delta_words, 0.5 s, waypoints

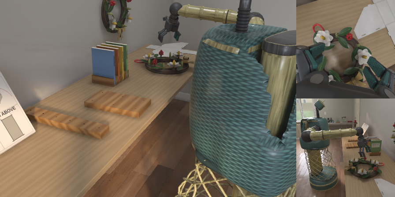R 147 495 2006, -16 93 33, 90 0 43, 112. Base. Camera 684, 1 43 90, 100 -2 0

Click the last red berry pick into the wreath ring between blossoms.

R down 1 tipnear 1 B500500500
